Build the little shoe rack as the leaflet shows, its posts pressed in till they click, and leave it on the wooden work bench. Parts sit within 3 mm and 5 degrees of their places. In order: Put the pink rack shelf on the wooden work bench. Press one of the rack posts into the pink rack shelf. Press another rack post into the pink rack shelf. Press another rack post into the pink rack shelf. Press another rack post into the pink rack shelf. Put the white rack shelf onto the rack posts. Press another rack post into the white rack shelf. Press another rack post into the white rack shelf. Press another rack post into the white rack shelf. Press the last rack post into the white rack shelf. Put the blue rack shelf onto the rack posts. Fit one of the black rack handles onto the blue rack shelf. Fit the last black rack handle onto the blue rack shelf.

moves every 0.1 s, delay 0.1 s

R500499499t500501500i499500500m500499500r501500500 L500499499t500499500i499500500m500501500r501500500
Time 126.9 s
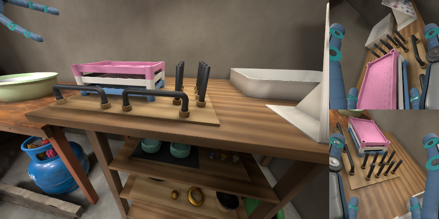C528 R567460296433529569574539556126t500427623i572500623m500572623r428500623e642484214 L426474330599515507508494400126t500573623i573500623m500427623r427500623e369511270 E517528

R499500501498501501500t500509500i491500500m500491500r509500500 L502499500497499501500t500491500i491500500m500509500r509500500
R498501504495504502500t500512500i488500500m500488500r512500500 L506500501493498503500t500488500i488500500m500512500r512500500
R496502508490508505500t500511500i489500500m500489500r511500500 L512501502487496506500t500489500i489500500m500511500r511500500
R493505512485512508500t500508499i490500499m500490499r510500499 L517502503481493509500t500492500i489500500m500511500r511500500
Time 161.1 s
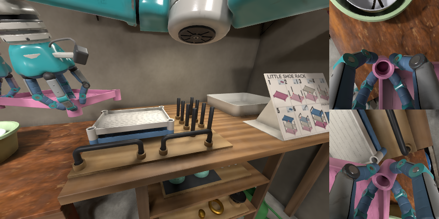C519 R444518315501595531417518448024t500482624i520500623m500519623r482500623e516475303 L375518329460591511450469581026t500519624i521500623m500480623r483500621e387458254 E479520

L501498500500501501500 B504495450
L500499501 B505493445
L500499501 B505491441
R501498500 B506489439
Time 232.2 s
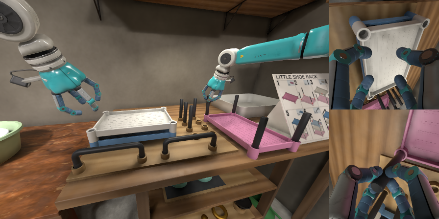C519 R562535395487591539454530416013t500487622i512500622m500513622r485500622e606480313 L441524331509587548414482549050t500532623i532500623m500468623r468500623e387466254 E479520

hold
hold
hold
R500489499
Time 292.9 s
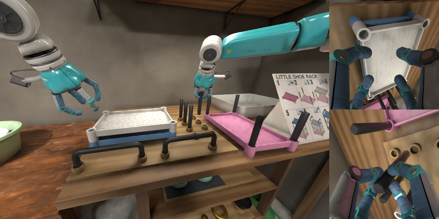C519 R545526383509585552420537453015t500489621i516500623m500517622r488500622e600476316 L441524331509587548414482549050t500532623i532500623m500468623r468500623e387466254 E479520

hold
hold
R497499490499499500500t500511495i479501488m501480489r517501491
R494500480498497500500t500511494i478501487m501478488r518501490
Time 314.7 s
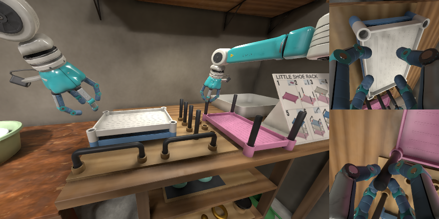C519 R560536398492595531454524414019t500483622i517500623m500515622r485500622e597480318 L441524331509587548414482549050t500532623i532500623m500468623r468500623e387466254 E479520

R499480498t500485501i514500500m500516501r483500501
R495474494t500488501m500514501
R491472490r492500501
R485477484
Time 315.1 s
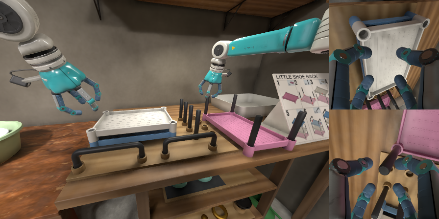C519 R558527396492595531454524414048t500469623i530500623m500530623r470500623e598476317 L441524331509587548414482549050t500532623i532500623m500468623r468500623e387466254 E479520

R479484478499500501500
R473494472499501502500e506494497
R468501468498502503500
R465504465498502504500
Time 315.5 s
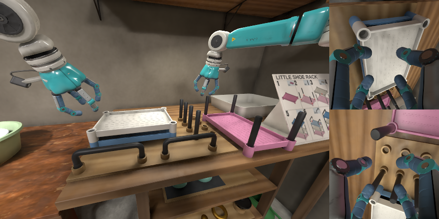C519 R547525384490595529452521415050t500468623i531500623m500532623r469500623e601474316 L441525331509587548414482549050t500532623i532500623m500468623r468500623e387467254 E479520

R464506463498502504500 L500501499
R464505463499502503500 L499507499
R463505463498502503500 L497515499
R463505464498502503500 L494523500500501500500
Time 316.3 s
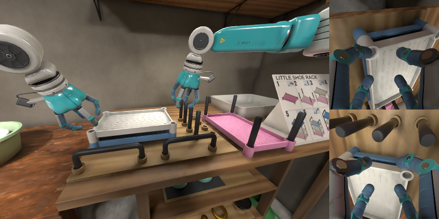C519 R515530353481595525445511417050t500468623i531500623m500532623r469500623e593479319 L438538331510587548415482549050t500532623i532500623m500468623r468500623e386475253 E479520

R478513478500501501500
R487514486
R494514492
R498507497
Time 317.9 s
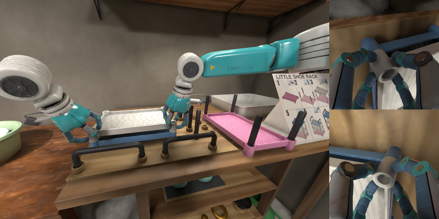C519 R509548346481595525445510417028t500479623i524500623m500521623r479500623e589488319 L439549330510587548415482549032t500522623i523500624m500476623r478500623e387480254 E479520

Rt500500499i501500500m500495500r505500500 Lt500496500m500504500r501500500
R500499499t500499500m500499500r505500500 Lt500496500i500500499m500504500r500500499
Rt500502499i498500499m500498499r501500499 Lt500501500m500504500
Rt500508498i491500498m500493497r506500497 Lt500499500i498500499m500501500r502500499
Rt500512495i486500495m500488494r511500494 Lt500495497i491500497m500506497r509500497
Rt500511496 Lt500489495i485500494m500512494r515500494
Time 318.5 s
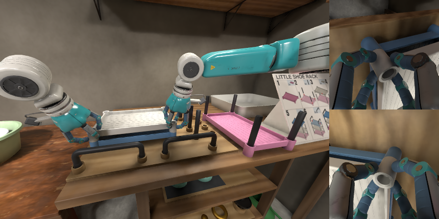C519 R509548346481595524445510417024t500481623i522500623m500518623r483500623e589488319 L439549330510587548415482549025t500519623i522500623m500481622r479500623e387480254 E479520

Rm500488495r511500495 Lt500487494i482500492m500515492r518500492
R500497500t500511495i487500494m500485493r514500493 L500497499
R498489499t500512494i485500493m500484492r515500492 L499489499
R495479498t500513494m500483492r516500492 L496479498
R488472496 L489472497
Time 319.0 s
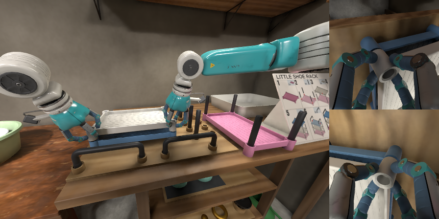C519 R508544346481595524445510417024t500481623i521500622m500518623r483500623e588486320 L438545330509587548415482549024t500519623i522500623m500481622r480500623e386478253 E479520

R481471493500502500500 L480471496500501500500
R473473486501506500500 L471473500501505500500
R468478480501509500500 L465478503501509500500
R463480478501510500500 L459480503500510500500
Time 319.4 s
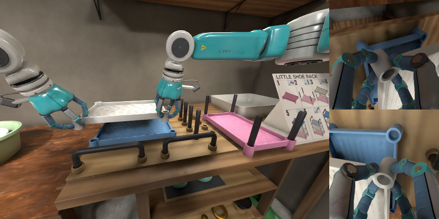C519 R497534341483595526439510421024t500481623i521500622m500518623r483500623e578483322 L427535330513587547419482555024t500519623i522500623m500481622r480500623e380472247 E479520

R460481479500509500500e457492503 L458481501500509500500
R459482479500508501500e456489501 L457482500501508500500
R459482478501508501500e455491498 L457482500501508500500
R459483478501509500500 L458483499500508500500
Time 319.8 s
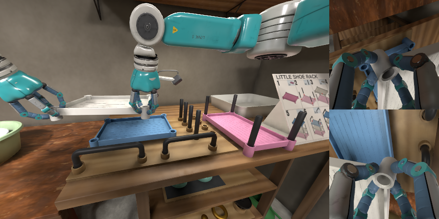C519 R480527332485595527430509430024t500481623i521500622m500518623r483500623e559479323 L408528331519587545427482566024t500519623i522500623m500481622r480500623e374470240 E479520

R459482480501509500500 L459482500501507500500
R459482479501508500500 L459483500501507500500
R459482479501508500500 L459483499501508500500
R459483479501508500500 L460483499501508500500
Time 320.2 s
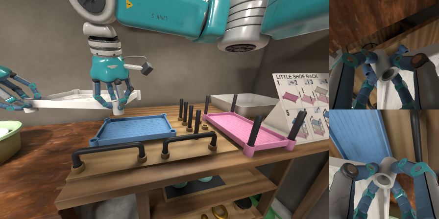C519 R462519324489595529421510439024t500481623i521500622m500518623r483500623e538475317 L391521331524587543435482574024t500519623i522500623m500481622r480500623e372470236 E479520

R461484480501508500500 L461483500500507500500
R464485482501507500500 L465484500500507500500
R469486484500506501500 L469486500501506501500i484501493r517501493
R477489487500505501500 L476489500501504501500
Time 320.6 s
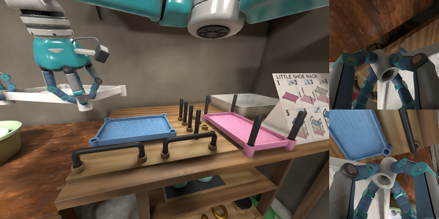C519 R446514317492595530415510448024t500481623i521500622m500518623r483500623e520470307 L376515331529587540443482580024t500518623i521500623m500481622r479500623e373470239 E479520

R485492491501503500500 L484492499500502500500i484501493r517501492
R493496496 L492495499500501500500
hold
R502498500500500500500i486499495m499483492r517499491
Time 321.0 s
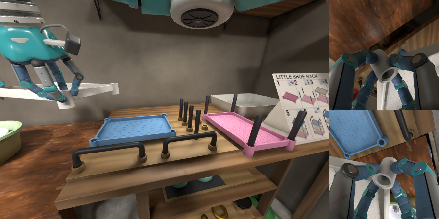C519 R441512314493595531414510450024t500481623i521500622m500518623r483500623e515468303 L372514331530587539446483582024t500518623i521500623m500481622r479500623e375470241 E479520

Rm499483492r517499491 L500498500
Rm499483492r517499491
Ri486499494m498483492r517499491
Ri486499494m498483492r517499491
Ri486499494m498483492r517499491 B500500496
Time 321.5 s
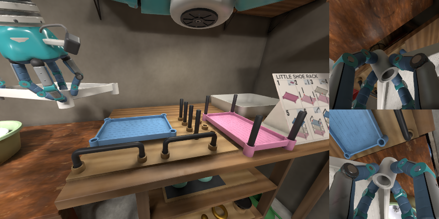C519 R441512314493595531414510450024t500481623i521500622m500518623r483500623e515468303 L372514331530587539446482582024t500518623i521500623m500481622r479500623e375470241 E479520

Ri486499494m498483492r517499491 B500500489
Ri486499494m498483492r517499491 B501500479
R504499500i486499494m498483492r517499491 L501497500i485501493r518501491 B501500469
Ri486499494m498483492r517499491 Li485501493r518501491 B501498462
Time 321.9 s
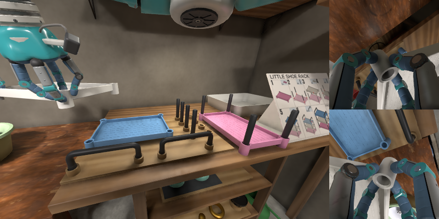C519 R441512314493595531414510450024t500481623i521500622m500518623r483500623e515468303 L372513331530587539446482582024t500518623i521500623m500481622r479500623e375470241 E479520

Ri486499494m498483492r517499491 Li485501494r517501492 B502497455
R502499501i486499494m498483492r517499491 L500499500 B502495449
Ri486499494m498483492r517499491 B502493445
R503499501i486499494m498483492r517499491 L500499501i485501493m499515493r518501491 B503491439
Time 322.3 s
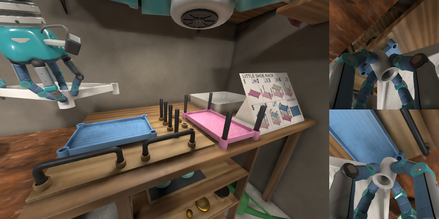C519 R441512315493595531414510450024t500481623i521500622m500518623r483500623e515469304 L372514332530587539446482582024t500518623i521500623m500481622r479500623e375470241 E479520

R503499502500500500500i486499494m497483492r517499491 Li485501493m499515493r518501491 B503489435
Ri486499494m497483492r517499491 B503487432
Ri486499494m497483492r517499491 B503484430
Ri486499494m497483492r517499491 L500498500 B504481427
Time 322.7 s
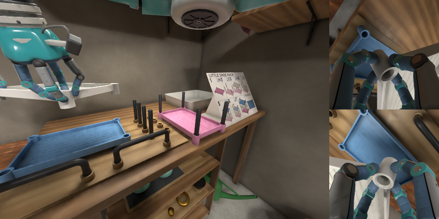C519 R441512315493595531414510451024t500481623i521500622m500518623r483500623e516469304 L372513332530587539446482582024t500518623i521500623m500481622r480500623e375470242 E479520

R503499501i486499494m497483492r517499491 B504478425
R503499501i486499494m497483492r517499491 B505475423
Ri486499494m497483492r517499491 L500498500 B506472422
Rm497483492r517499491 B507469425
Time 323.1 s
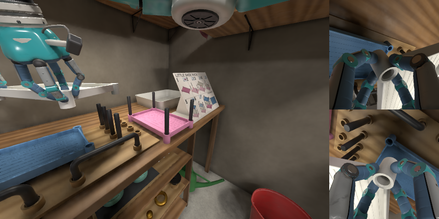C519 R441512315493595531414510451024t500481623i521500622m500518623r483500623e516469304 L372513332530587539446482582024t500518623i521500623m500481622r479500623e375470242 E479520

Rm497483492r517499491 B508466433
Rm497483492r517499491 B508463444
Rm497483492r517499491 L498499499i485501494m499515494r518501492 B507460450
Rm497483492r518499491 Li485501494m499515494r518501492 B507457454
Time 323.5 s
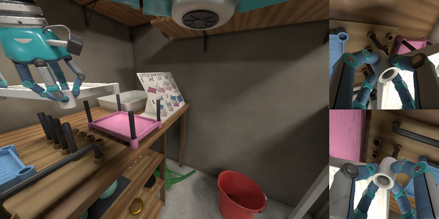C519 R441512315493595530414510450024t500481623i521500622m500518623r483500623e516469304 L372514332530587538446482582024t500518623i521500623m500481622r479500623e375470242 E479520

Rm497483492r518499491 Li485501494m499515493r518501491 B507455460
Ri487499495m497483492r517499491 B505453464
Rt499513494m497483492 B504450471
Rt499513494m497483492r518499490 L499497498i485501494m499515493r518501491 B504448477
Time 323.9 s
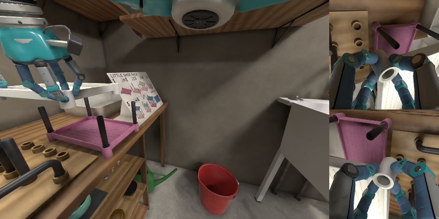C519 R441512315493595530414510450024t500481623i521500623m500518623r483500623e516469304 L372514332530587538446483582024t500518623i521500623m500481622r479500623e375470241 E479520

Rt499513494m497483492r518499490 Li485501494m499515493r518501491 B503446485
Rt499513494m497483492r518499490 Li485501494m499515493r518501491 B502444493
R501498498t499512494m496483492r517499491 Li485501494m499515493r518501491 B501443499
Rt499512494m496483492r517499491 L499497497i485501494m499515493r518501491 B500442502
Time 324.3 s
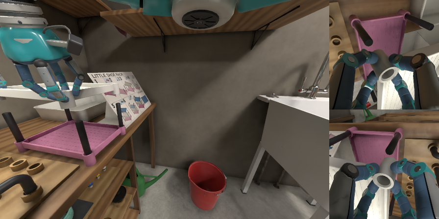C519 R441512315493595530414510450023t500481623i521500623m500518623r483500623e516469304 L372514332530587538446483582024t500518623i521500623m500481622r480500623e375470241 E479520

Rm496483492 Li485501494m498515493r518501491
Rt499513494i487499495m496483492 Li485501494m498515493r518501491
Rt499513494m496483492 Li485501494m498515493r518501491
Rt499513494m496483492r517499491 Li485501494m498515493r518501491
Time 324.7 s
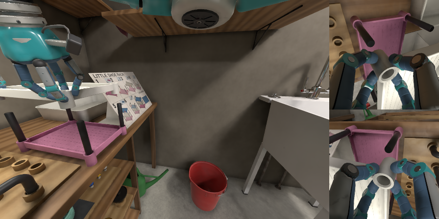C519 R441512315493595530414510450023t500481623i521500623m500518623r483500623e516469304 L372514331530587539446482582024t500518623i521500623m500481622r480500623e375470241 E479520

Rt499512494m496483492r517499491 Li485501494m498515493r518501491
Rt499512494m496483492 Li485501494m498515493r518501491
Rt499513494m496483492 Li485501494m498515493r518501491
Rt499513494m496483492 Li485501494m498515493r518501491
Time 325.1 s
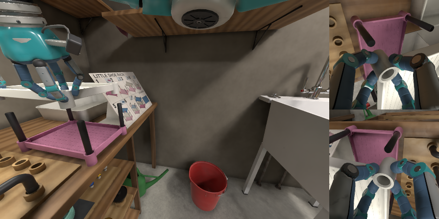C519 R441512315493595530414510450023t500481623i521500623m500518623r483500623e516468303 L372514331530587538446483582024t500518623i521500623m500481622r480500623e375470240 E479520

Rt499512494m496483492r518499490 Li485501494m498515493r518501491
Rt499512494m496483492r518499490 Li485501494m498515493r518501491
R501500500t499512494m496483492 L500500499i485501494m498515493r518501491 B500500500
R502507503500499500500t499513494m496483492r517499491 L502507500i485501494m498515493r518501491
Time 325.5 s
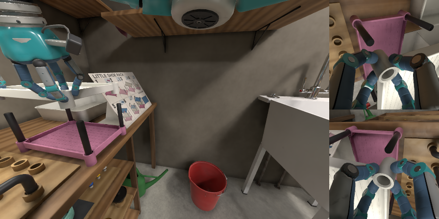C519 R441512314493595530414510450023t500481623i521500623m500518623r483500623e515469303 L372514331530587539446482582024t500518623i521500623m500481622r479500623e375470240 E479520

R505513506501498500500t499512494m496483492r518499490 L503514500501498499500i485501493m498515493r518501491
R507517510501498499500t499512494i488499495m496484492r518499490 L505519505501497499500i485501493m498515493r518501491
R506513506501498499500t499512494m496484492 L504514501i485501493m498515493r518501491
R501505500t499512494m496484492r518499490 L500506496501498500500i485501493m498515493r518501491
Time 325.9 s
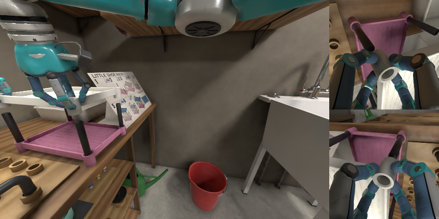C519 R443519317493595531415511448024t500481623i521500623m500518623r483500623e518472305 L373521332530587540444482581024t500518623i521500623m500481622r480500623e374473240 E479520

Rt499513494m496484492r518499490 Li485501493m498515493r518501491
Rt499512494m496484492r517499491 Li485501493m498515493r518501491
Rt499512494m496484492r517499491 L500498499i485501493m498515493r518501491
R501500499t499512494m496484492r517499490 L500498499i485501493m498515493r518501491
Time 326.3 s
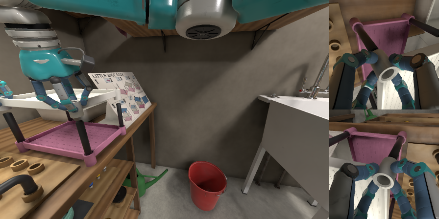C519 R443519318493595531416511447024t500481623i521500623m500518623r483500623e517472305 L373521332529587540443482580024t500518623i521500623m500481622r480500623e374473239 E479520

R500506500501500501500t499512494i488499495m496484492r518499490 L500502500i485501493m498515493r518501491
R500511502500500502500t499512494i488499495m496484492r518499490 L500507502500500501500i485501493m498515493r518501491
R501511501t499512494i488499495m496484492r517499491 L500508501i485501493m498515493r518501491
R501508500t499512494i488499495m496484492r517499491 L501507499i485501494m498515493r518501491
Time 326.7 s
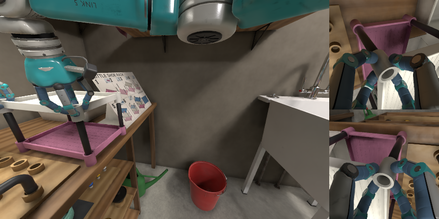C519 R442524318491595530416509447024t500481623i521500623m500518623r483500623e518475306 L373524333528587540443482580024t500518623i521500623m500481622r480500623e375475240 E479520

R501507498t499513494i488499495m495484492r517499491 L500507498501499500500i485501494m498515493r518501491
R500508498t499512494i488499495m495484492r517499490 L500508499i485501494m498515493r518501491
R500508499t499513494i488499495m495484492r517499491 L500508500i485501494m498515493r518501491
R501507500t499512494i488499495m495484492r517499490 L500507499i485501493m498515493r518501491
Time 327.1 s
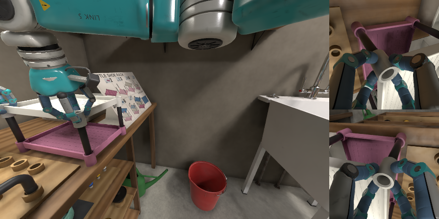C519 R442528318491595530416509447024t500481623i521500623m500518623r483500623e518477306 L373529333528587540443481580024t500518623i521500623m500481622r480500623e374477240 E479520

R501503499t499512494i488499495m495484492r517499491 L500503499i485501493m498515493r518501491
R501502499t499512494i488499495m495484492r517499491 Li485501494m498515493r518501491
Rt499512494i488499495m495484492r517499491 Li485501494m498515493r518501491
Rt499512494i488499495m495484492r517499490 Li485501494m498515493r518501491
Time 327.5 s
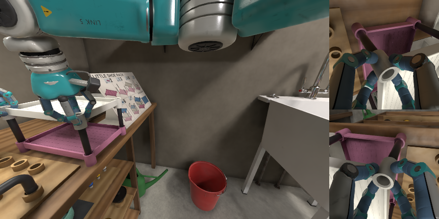C519 R442528318491595531416509447023t500481623i521500622m500518623r483500623e518478306 L373529333528587541443481580024t500518623i521500623m500481622r480500623e374477241 E479520

Rt499509496i492499497m497489495r512499494 L501501499t500492496i490501496m498511495r513501494
R501500500t500503499i498500499m499497499r504500499 L501500499t500498499i497500499m499503499r504500499
R501499500t500499500i501500500m500501500r499500500 L500499499500500499500t500501500i501500500m500499500r499500500
Rt500498500i502500500m500502500r498500500 Lt500502500i502500500m500497500r498500500
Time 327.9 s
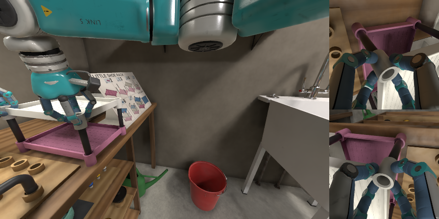C519 R442528318491595530416509447025t500480623i522500623m500519623r482500623e518478306 L373529333528587541443481580026t500520623i522500623m500480623r479500624e374477240 E479520

Rt500497500i503500500m500503500r497500500 Lt500503500i504500500m500496500r497500500
Rt500495500i504500500m500505500r495500500 L501499499500500500500t500505500i505500500m500496500r496500500
R501496499t500494500i507500500m500508500r491500500 L501496500t500510500i509500500m500491500r490500499
R501488499i504500501m500506500r493500500 L501487500t500509500i507500500m500491500r492500499
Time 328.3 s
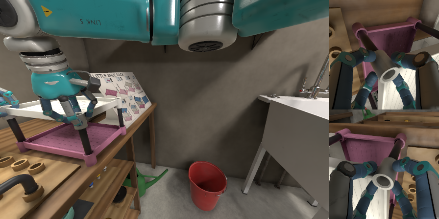C519 R443528318491595531415509447035t500475623i526500623m500524623r477500623e518478306 L373529333528587540443481580036t500525623i527500623m500476623r474500623e375477240 E479520

R501479499i501500501 L502476500r494500500
R503469500 L505466499
R508463501i499500500 L511462499
R515467504 L518466499500499500500
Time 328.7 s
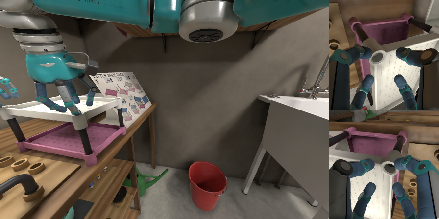C519 R444517319491595531415509447041t500473623i528500624m500527623r473500623e520471307 L375517333528587541443481580049t500531623i531500623m500469623r468500623e374471240 E479520

R522474507501500500500 L528474499500497500500m500500501
R532482511503499498500 L538483499500493500500
R539489513505498497500 L546491499500489500500
R546495515506497496500 L553496499500488499500
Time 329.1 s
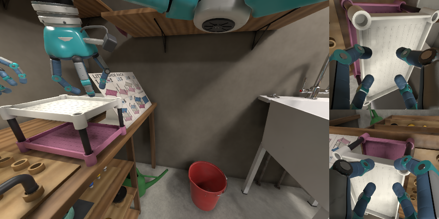C519 R457509323493594535417513447041t500473623i528500623m500527623r473500623e531467314 L390510333524587543435481574050t500531623i531500623m500468623r468500623e373465237 E479520

R550498516506497497500 L556498499500489499500
R551499517506498497500 L557499499500489499500
R551500517506498496500 L557499499500488499500
R550500516506498496500 L556499498500489499500
